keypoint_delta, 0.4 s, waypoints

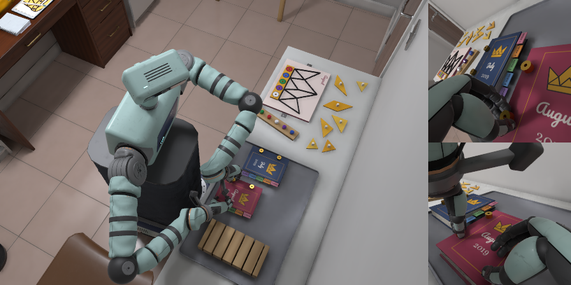R 6 1390 542, 8 71 70, 99 -1 -11, 23, tips 13 22 104, 20 57 105, 5 58 106. L 55 1392 626, -1 100 0, -79 -1 -61, 9, tips 13 -28 104, 20 -49 105, 4 -49 106. Base. Camera 1438, -1 87 50, 100 2 0

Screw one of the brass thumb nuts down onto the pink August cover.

R500504500495500500504500499t500500500i500500500m499502502 L501499500496501496503501503t500503500i500497500m500497500 B500500500
